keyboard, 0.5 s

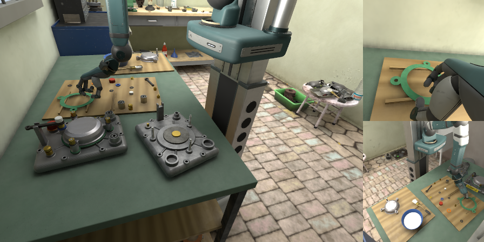R -359 413 695, -17 91 -38, -93 -3 36, 15, tips 17 26 106, 17 68 107, 6 44 74. Base. Camera 1251, 3 59 81, 100 -6 0

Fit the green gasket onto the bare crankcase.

> a3 f23 s4 q1 j1
